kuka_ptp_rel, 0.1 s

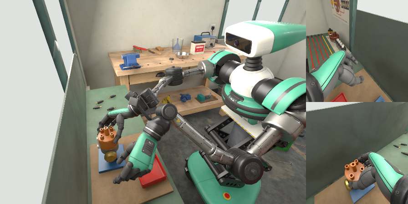R joints 99 6 -77 63 30 -71 124, 762 54 144, 50 47 -73, 68 -74 -1, 66, tips 15 5 125, 21 86 125, 4 86 125, -12 82 122, -27 83 110. L joints 68 16 -25 88 -7 -95 101, 734 234 171, 65 -17 -74, -26 -97 0, 29, tips 15 -16 125, 15 -77 125, 6 -44 74, -10 -40 66, -21 -39 60. Torso joints 142. Base. Camera 714 531 587, -23 -81 -54, -96 27 0

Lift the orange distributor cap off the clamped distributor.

R: GRIP(50.3)
R: SET_thumb({thumb_x 0.4, thumb_y 3.8, thumb_z -2.4})
R: SET_index({index_x 0.7, index_y -4.8, index_z -2.5})
R: SET_middle({middle_x -0.2, middle_y -3.3, middle_z -1.1})
R: SET_ring({ring_x 0.0, ring_y -6.4, ring_z -1.0})
R: SET_little({little_x 0.0, little_y -1.4, little_z 0.1})
L: GRIP(28.6)
